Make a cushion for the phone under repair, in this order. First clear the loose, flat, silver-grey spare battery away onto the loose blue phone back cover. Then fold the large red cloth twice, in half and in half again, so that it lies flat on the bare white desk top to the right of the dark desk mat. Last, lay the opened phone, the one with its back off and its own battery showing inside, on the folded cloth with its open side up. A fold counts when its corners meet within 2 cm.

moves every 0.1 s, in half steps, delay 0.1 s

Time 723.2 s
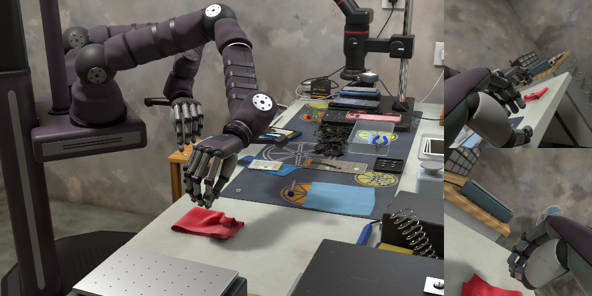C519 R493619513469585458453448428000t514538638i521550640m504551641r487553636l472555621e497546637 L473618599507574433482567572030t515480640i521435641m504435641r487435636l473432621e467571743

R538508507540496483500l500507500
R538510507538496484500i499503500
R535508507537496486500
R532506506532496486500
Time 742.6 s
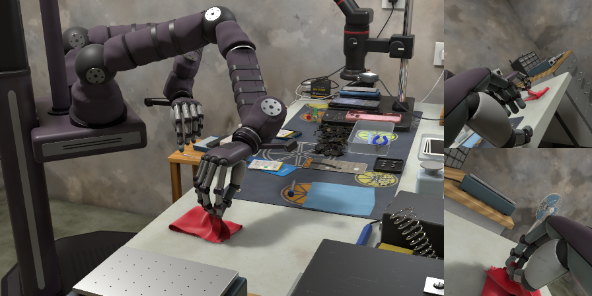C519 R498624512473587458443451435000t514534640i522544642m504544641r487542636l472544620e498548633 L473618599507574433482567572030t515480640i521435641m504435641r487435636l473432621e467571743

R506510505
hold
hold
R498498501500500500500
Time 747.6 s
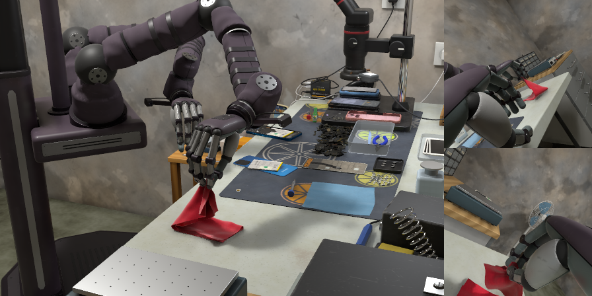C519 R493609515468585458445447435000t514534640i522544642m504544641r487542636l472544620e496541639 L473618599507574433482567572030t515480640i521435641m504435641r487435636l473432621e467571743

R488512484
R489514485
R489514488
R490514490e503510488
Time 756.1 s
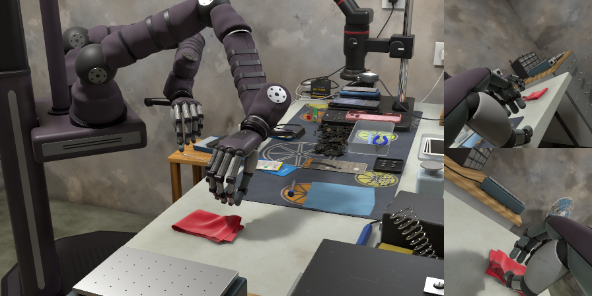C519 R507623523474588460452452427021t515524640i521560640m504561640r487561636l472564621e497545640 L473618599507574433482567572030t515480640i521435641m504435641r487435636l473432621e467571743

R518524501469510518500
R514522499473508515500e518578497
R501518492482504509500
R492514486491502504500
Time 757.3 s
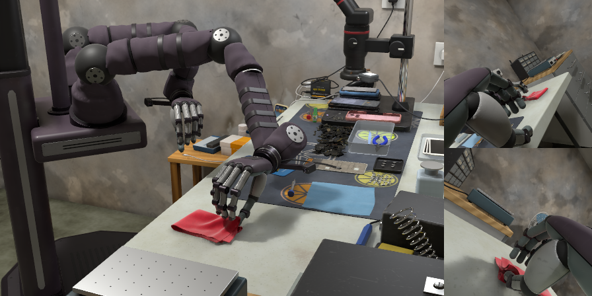C519 R505629516461573445455432442022t515524640i521560640m504561640r487561636l472564621e501562636 L473618599507574433482567572030t515480640i521435641m504435641r487435636l473432621e467571743

R497496500
hold
hold
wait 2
R495498496510500493500
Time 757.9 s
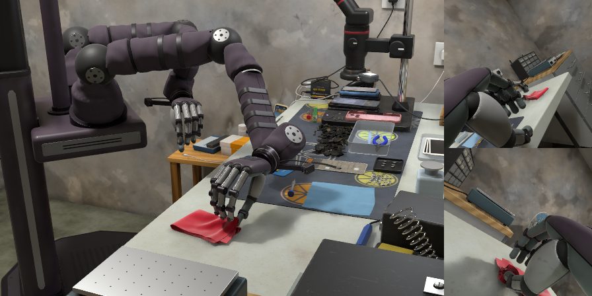C519 R505629515461573445455432442022t515524640i521560640m504561640r487561636l472564621e501562636 L473618599507574433482567572030t515480640i521435641m504435641r487435636l473432621e467571743

R492498493520500483500r500497500l500496500
R490498493526500478500t500505499i500498499m500499500r500495500l500494500
R493498498526500478500t500505500i500496500m500496500l500496500
R498500501521500482500m500495500
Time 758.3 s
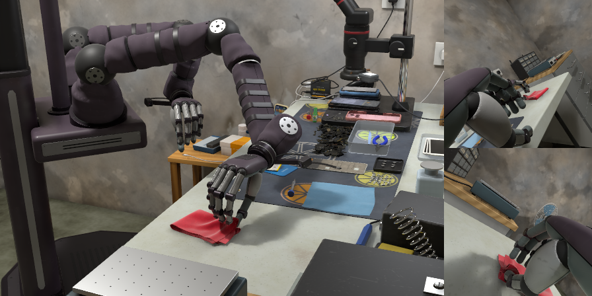C519 R504630514469584455448446434016t515527639i521558640m504559640r487557636l472559621e499553632 L473618599507574433482567572030t515480640i521435641m504435641r487435636l473432621e467571743

R500500503518500487500t500503500i500497500m500495500r500497500l500497500
R501500504510500493500t500503500i500496500m500495500
R501500504i500498500m500500499r500496500l500496500
R502500506t500503500i500497500m500496500r500496500l500495500
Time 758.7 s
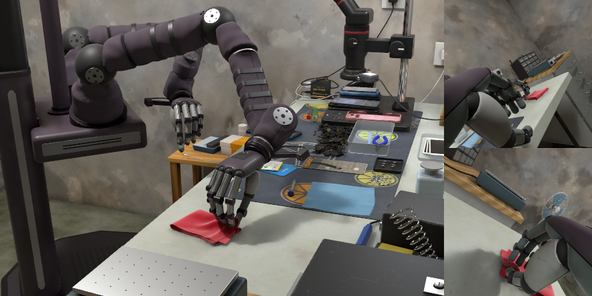C519 R505631515474589462445454430008t515531639i521554640m504553640r487553636l472555621e498548630 L473618599507574433482567572030t515480640i521435641m504435641r487435636l473432621e467571743

R502500506t500504500i500496500m500496500r500495500l500494500
Ri500496500r500495500l500494500
Rt500504500i500495500m500495500r500495500l500494500
Rt499504500i500495500r500495500l500495500
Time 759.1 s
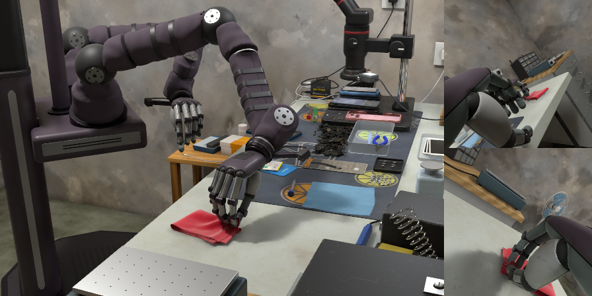C519 R506631516475589462445454430000t516534639i521550641m504550640r487547636l472549621e498548630 L473618599507574433482567572030t515480640i521435641m504435641r487435636l473432621e467571743

Rt500504500i500495500m500495500r500496500
Rt500506500i500493500m500495500r500497500
Rt500503499i499497499m500499499
Rt501511497i499493497m500497498
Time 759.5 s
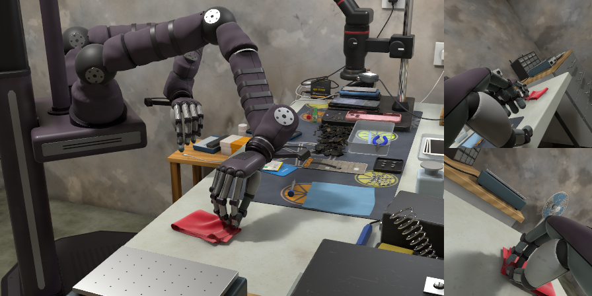C519 R506631516474589462445454430000t515534641i521547642m504546641r487542636l472545621e498548630 L473618599507574433482567572030t515480640i521435641m504435641r487435636l473432621e467571743

Rt502518494i498490495m500494497
Rt502521493i498488494
Rm501493497
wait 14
R498496501
R494488502
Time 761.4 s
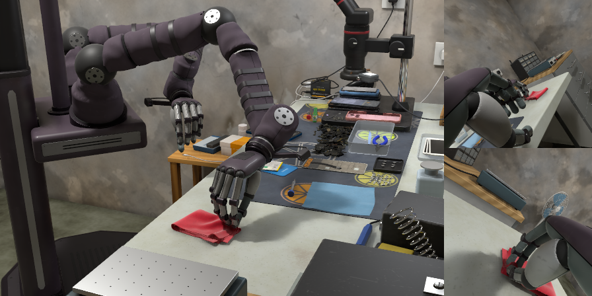C519 R506631516474589462445454430000t515535641i521547642m504546641r487542636l472545621e498548630 L473618599507574433482567572030t515480640i521435641m504435641r487435636l473432621e467571743

R491480502498502501500
R488474501497504502500
R490472500497504502500
R488472501497504502500
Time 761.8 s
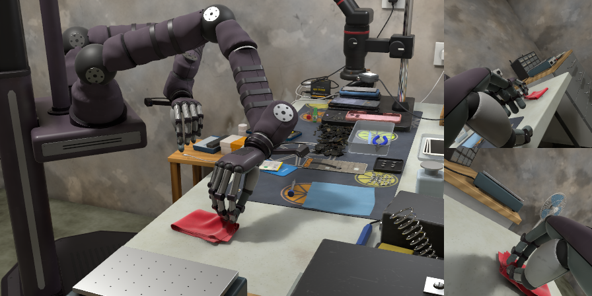C519 R504627516473588461444453432000t515535640i521547642m504546641r487542636l472545621e497547631 L473618599507574433482567572030t515480640i521435641m504435641r487435636l473432621e467571743

R488472501
R491480502498502501500
R496490501
hold
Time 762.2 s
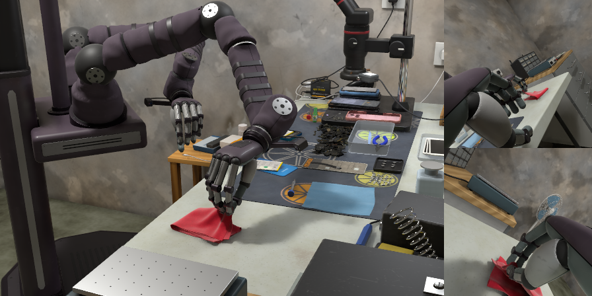C519 R503624516472587461444452433000t515535640i521547642m504546641r487542636l472545621e497545631 L473618599507574433482567572030t515480640i521435641m504435641r487435636l473432621e467571743

hold
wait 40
R491486502498502501500
R484474502
R478464501498504501500
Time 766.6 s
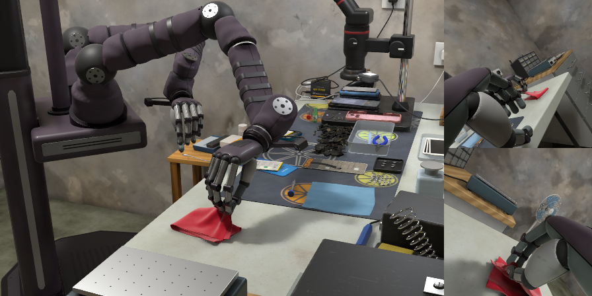C519 R502622516471587461443451434000t515535640i521547642m504546641r487542636l472545621e496544632 L473618599507574433482567572030t515480640i521435641m504435641r487435636l473432621e467571743

R476460501497504502500
R474460499497504502500
R476464501497504502500
R476466501497504502500e492478499
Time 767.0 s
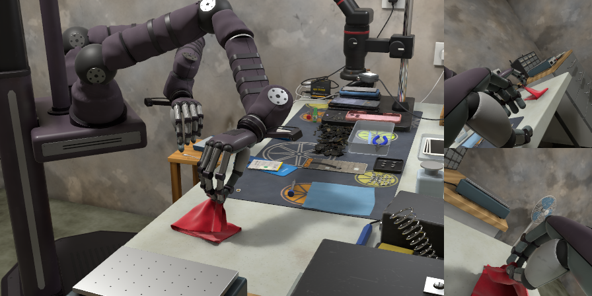C519 R498616516469586460443449436000t515535640i521547642m504546641r487542636l472545621e495541633 L473618599507574433482567572030t515480640i521435641m504435641r487435636l473432621e467571743

R474468499498504501500e492480499
R473470500498504501500e492482499
R470474500498504501500
R472480499498504501500
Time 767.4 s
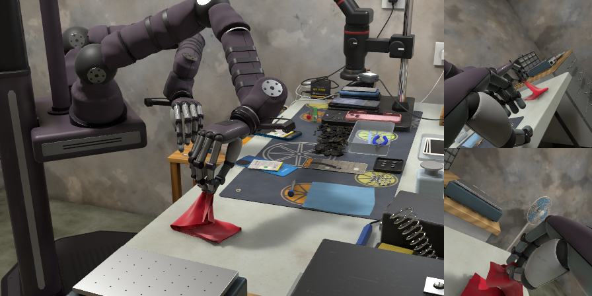C519 R494611516467585460442448438000t515535640i521547642m504546641r487542636l472545621e494537633 L473618599507574433482567572030t515480640i521435641m504435641r487435636l473432621e467571743

R471488494498504501500
R476500491
R481508487
R483514487
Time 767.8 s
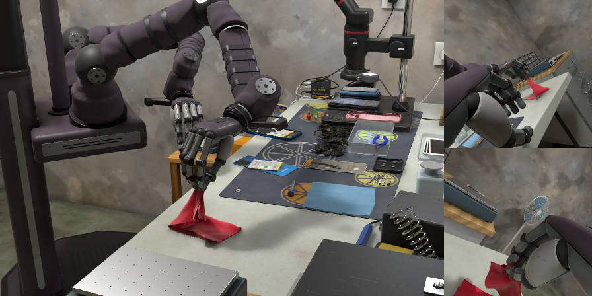C519 R489610514466585460441447439000t515535640i521547642m504546641r487542636l472545621e493537633 L473618599507574433482567572030t515480640i521435641m504435641r487435636l473432621e467571743

R485514489
R490510493
hold
hold
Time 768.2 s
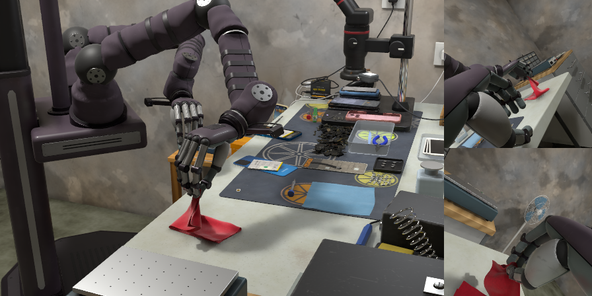C519 R487612512466585460441447439000t515535640i521547642m504546641r487542636l472545621e494538632 L473618599507574433482567572030t515480640i521435641m504435641r487435636l473432621e467571743

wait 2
R496504498
R494512495
R494518492
R496518491
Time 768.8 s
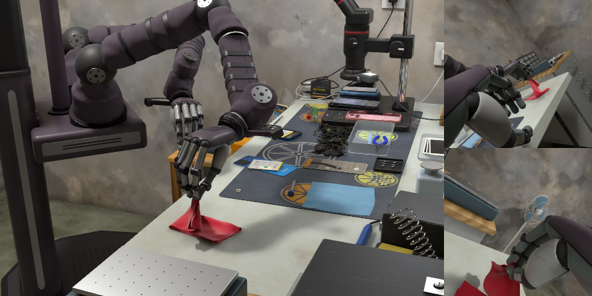C519 R487613512466585460441447439000t515535640i521547642m504546641r487542636l472545621e494539631 L473618599507574433482567572030t515480640i521435641m504435641r487435636l473432621e467571743

R502518493
R506516495
R512514499
R512514499
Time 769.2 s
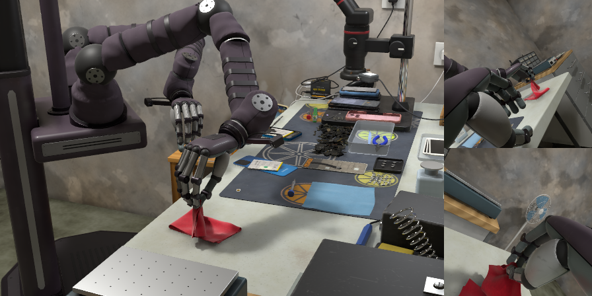C519 R488618510466585460441447439000t515535640i521547642m504546641r487542636l472545621e496543629 L473618599507574433482567572030t515480640i521435641m504435641r487435636l473432621e467571743

R514514499
R514514502499498498500
R516512505497496500500
R516510508496494498500
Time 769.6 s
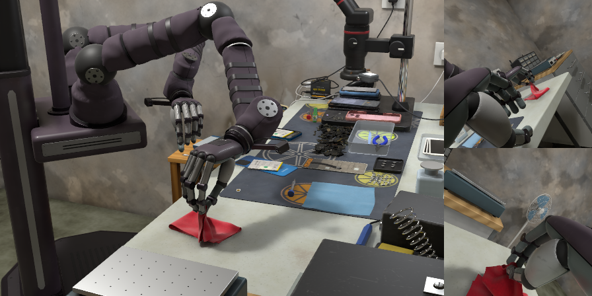C519 R491621510466585459441447439000t515535640i521547642m504546641r487542636l472545621e497546629 L473618599507574433482567572030t515480640i521435641m504435641r487435636l473432621e467571743

R516510508496496498500
R515510507496496498500
hold
hold
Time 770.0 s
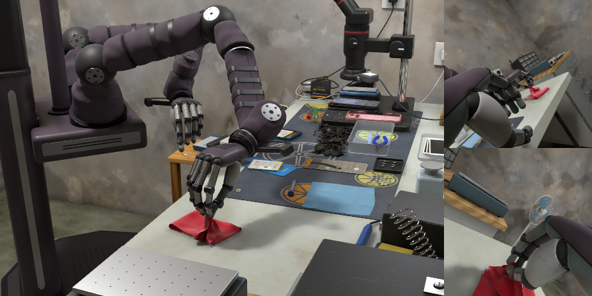C519 R494623511468584457442446439000t515535640i521547642m504546641r487542636l472545621e497548631 L473618599507574433482567572030t515480640i521435641m504435641r487435636l473432621e467571743

R498498501
hold
hold
hold
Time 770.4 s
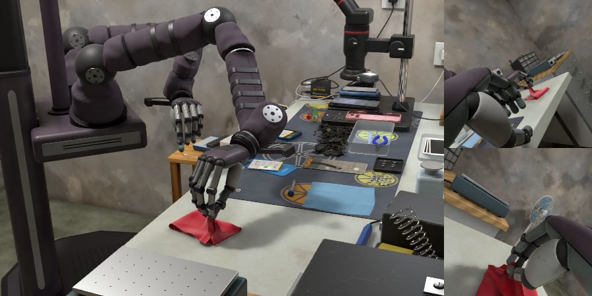C519 R494623511468584456442446439000t515535640i521547642m504546641r487542636l472545621e498548631 L473618599507574433482567572030t515480640i521435641m504435641r487435636l473432621e467571743

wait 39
R502502503498500501500
R508506507
R510510510498500504500
R510510510
R509510508498498504500
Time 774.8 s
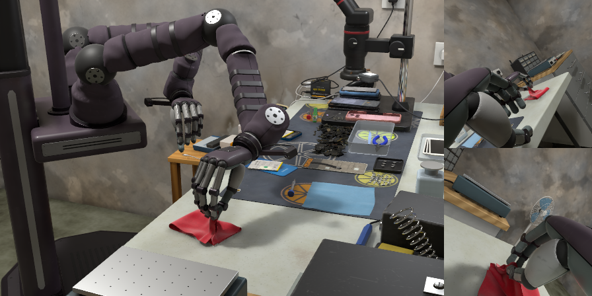C519 R496624512467583455443445439000t515535640i521547642m504546641r487542636l472545621e498550631 L473618599507574433482567572030t515480640i521435641m504435641r487435636l473432621e467571743

R512510509
R510510510498498504500
R510510510498500504500
R507510510498500504500
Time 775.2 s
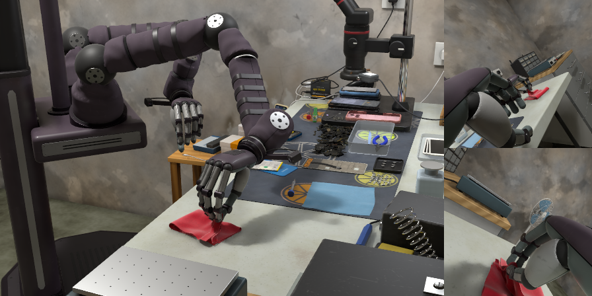C519 R498626513466582454445443439000t515535640i521547642m504546641r487542636l472545621e499553632 L473618599507574433482567572030t515480640i521435641m504435641r487435636l473432621e467571743

R508510507498500504500
R508510507
R509510508497500502500
R507510510497500502500
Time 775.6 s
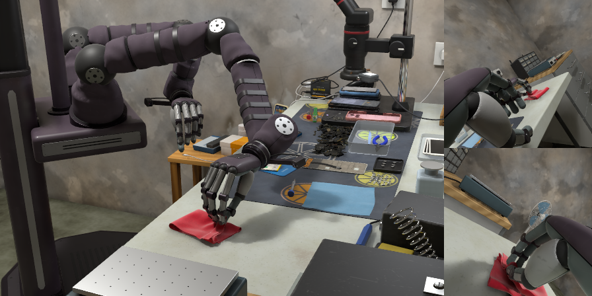C519 R500629515463580453446440440000t515535640i521547642m504546641r487542636l472545621e500556633 L473618599507574433482567572030t515480640i521435641m504435641r487435636l473432621e467571743

R507508510498498504500
R505504506
hold
hold
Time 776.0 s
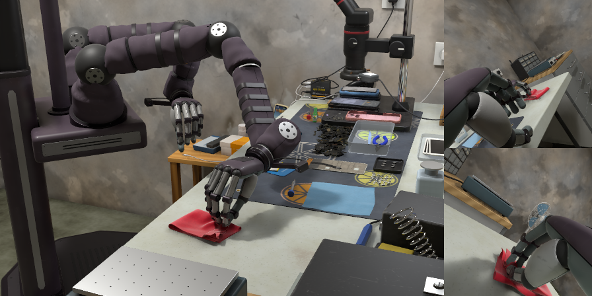C519 R501631516462579452448439440000t515535640i521547642m504546641r487542636l472545621e500558634 L473618599507574433482567572030t515480640i521435641m504435641r487435636l473432621e467571743

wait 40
R500496503
R501494504t502517494i498490495m500495497r500501500l500502500
R501492504t501506497i499499497m500502498r500508500l500506500
R499492506t500500499i500502499m500504499r500509500l500509500
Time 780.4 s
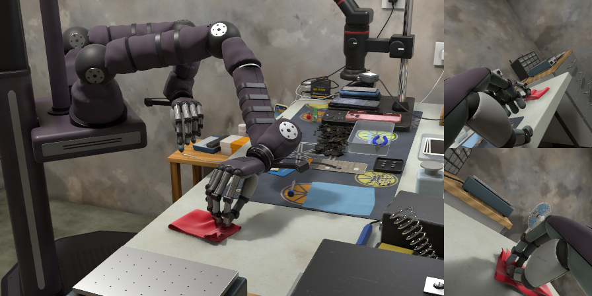C519 R502630516462579452448439440000t515535640i521548642m504546641r487543636l472546621e500558634 L473618599507574433482567572030t515480640i521435641m504435641r487435636l473432621e467571743

R500492507t500491499i500509499m500511499r501509499l500512500
R503494508t500492500i500506500m500507500r500506500l500507500
R508492514t500490500i500509500m500508500r500509501l501507500
R513490521m500505500r500508501l500506500
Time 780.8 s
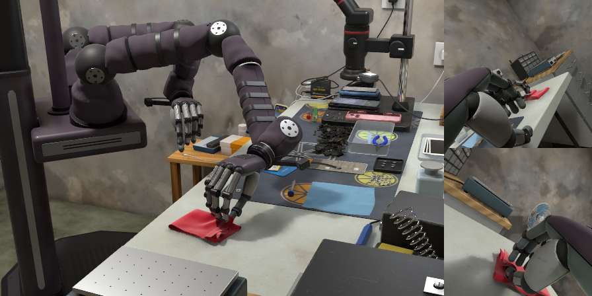C519 R502629517462579452448439440013t515528639i521556641m504556640r488554635l472558621e500557635 L473618599507574433482567572030t515480640i521435641m504435641r487435636l473432621e467571743

R515486527503498498500t500492500i500508500m500508500r500509500l500508500
R509482526506496495500l500507500e493464510
R496476515515494489500i500503500
R485472506524490485500
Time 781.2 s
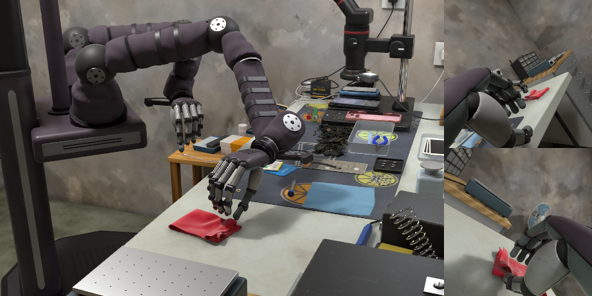C519 R505627522464581453448441438030t514520639i521564641m504565640r488564636l473567621e499551638 L473618599507574433482567572030t515480640i521435641m504435641r487435636l473432621e467571743

R478468501529486481500
R476466501533484481500
R474466499533484481500
R475466496532484479500
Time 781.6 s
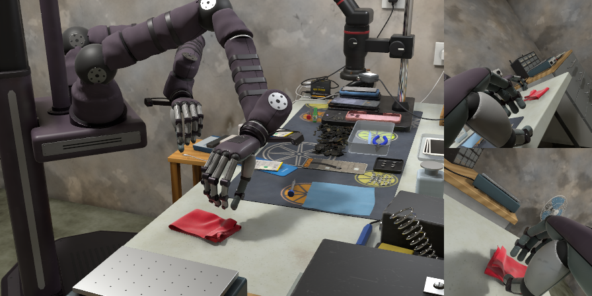C519 R503623522475590465448457426030t514519639i521564641m504565640r488565636l473568621e494538636 L473618599507574433482567572030t515480640i521435641m504435641r487435636l473432621e467571743

R479472498527486483500
R482478499521490487500
R490486500512494493500
hold
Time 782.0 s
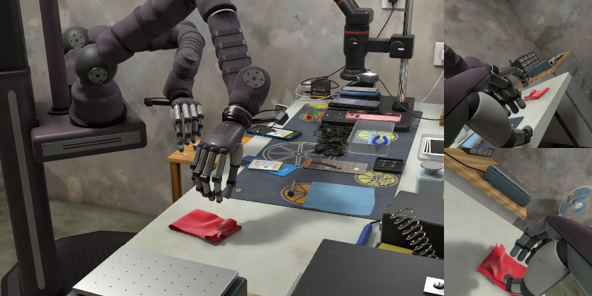C519 R499619523489597481452478415030t514519639i521564641m504565640r488565636l473568621e484521629 L473618599507574433482567572030t515480640i521435641m504435641r487435636l473432621e467571743

hold
hold
R496506488506504495500t501493500i500507500m500507500r500507500l500507500
R493516473513508491500
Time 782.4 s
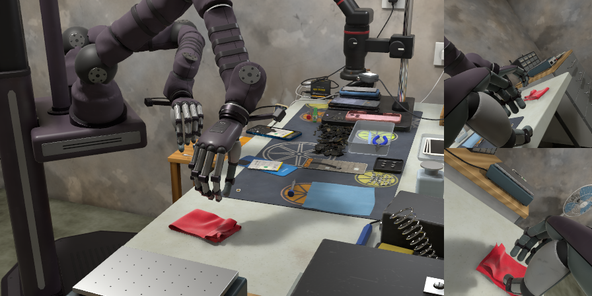C519 R499618523489598482452479415031t515519639i521565641m504565640r488565636l473568621e483521628 L473618599507574433482567572030t515480640i521435641m504435641r487435636l473432621e467571743

R491528454519514486500t500495500m500505500
R491534447523516483500r500502500
R493532453519514486500
R494526465515510489500
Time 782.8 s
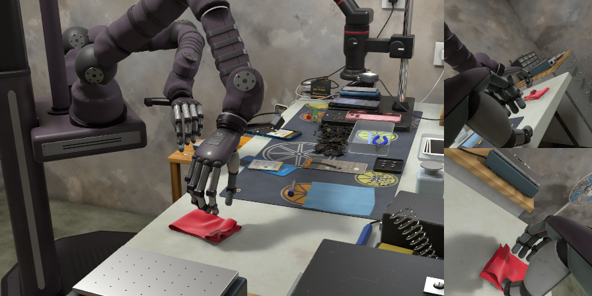C519 R499624515497600495444494417044t515513639i521571641m504572640r487572636l473575621e480523612 L473618599507574433482567572030t515480640i521435641m504435641r487435636l473432621e467571743

R499522481508506494500
R500520490
R502520496
R503518498
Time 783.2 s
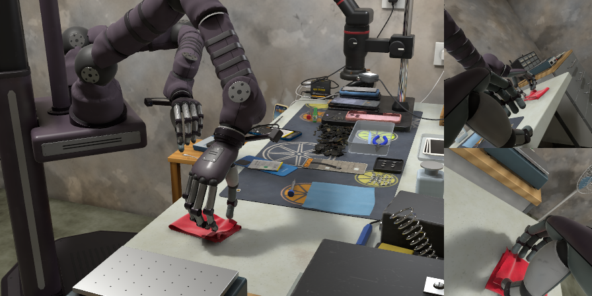C519 R499629512500600500441500419044t515512639i521571641m504572640r487572636l473575621e480526607 L473618599507574433482567572030t515480640i521435641m504435641r487435636l473432621e467571743

R503514498
R502512499
hold
hold
